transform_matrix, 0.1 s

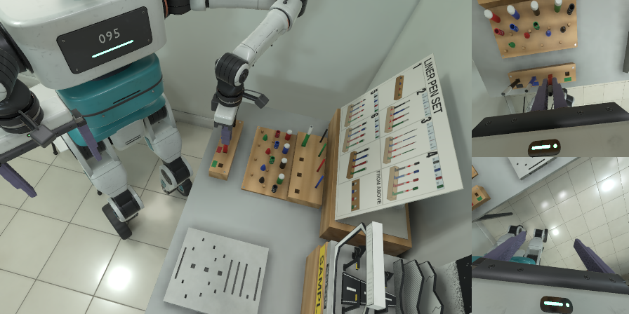R 297 -224 261, 0 0 -100, 0 -100 0, 128. L 353 181 106, 0 0 -100, 58 -82 0, 12. Base. Camera 747 -195 817, -38 41 -83, 66 75 7
right matrix: 1.000 0.000 0.000 0.297 0.000 -1.000 0.000 -0.224 0.000 0.000 -1.000 0.261; gripper: 0.128
left matrix: 0.816 0.578 -0.001 0.353 0.578 -0.816 0.001 0.181 -0.001 -0.002 -1.000 0.106; gripper: 0.012
base: 0.000 0.000 0.000

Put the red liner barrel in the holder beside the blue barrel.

left matrix: 0.816 0.578 0.000 0.353 0.578 -0.816 0.001 0.181 0.000 -0.001 -1.000 0.101; gripper: 0.000
